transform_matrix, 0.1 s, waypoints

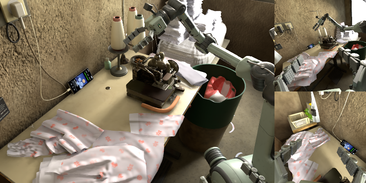R 587 -415 1092, 84 20 -51, 8 -97 -24, 116. L 468 128 1018, 11 -99 -7, -99 -10 -6, 116. Camera 752 368 1536, -19 -74 -65, -97 24 1
right matrix: 0.538 0.085 0.838 0.587 -0.156 -0.968 0.198 -0.415 0.828 -0.238 -0.508 1.092; gripper: 0.116
left matrix: -0.049 -0.993 0.106 0.468 -0.076 -0.102 -0.992 0.128 0.996 -0.057 -0.070 1.018; gripper: 0.116

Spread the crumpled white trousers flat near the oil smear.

right matrix: 0.539 0.080 0.839 0.603 -0.159 -0.968 0.194 -0.405 0.827 -0.237 -0.509 1.069
left matrix: -0.050 -0.993 0.105 0.468 -0.075 -0.101 -0.992 0.127 0.996 -0.057 -0.070 1.018
